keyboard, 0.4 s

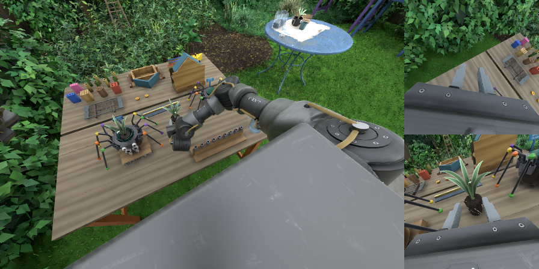R -149 606 482, -26 34 90, 96 0 28, 48. L -620 349 221, -69 69 20, 28 0 96, 28. Base. Camera 717, 0 84 54, 100 0 0

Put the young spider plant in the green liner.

R> a3 f5 w14 x3
